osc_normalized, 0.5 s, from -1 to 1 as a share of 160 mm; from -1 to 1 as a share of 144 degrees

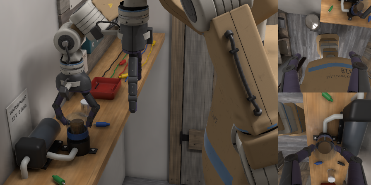R 451 -135 93, 0 0 -100, 99 -16 0, 50, tips 0 -33 146, 0 33 146. L 277 60 285, 0 0 -100, 0 -100 0, 126, tips 0 75 146, 0 -74 147. Base. Camera 210 928 707, 6 -89 -44, -100 -6 -1

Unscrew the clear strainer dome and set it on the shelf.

[-0.001, -0.006, 0.219, 0.000, 0.001, -0.053, 0.45, 0.000, 0.000, 0.000, 0.000, 0.000, 0.000, 0.003, 0.000, -0.001, 0.000, 0.000, 0.000, -1.00, 0.000, 0.000, 0.000, 0.000, 0.000, 0.000, 0.000, 0.000, 0.000]
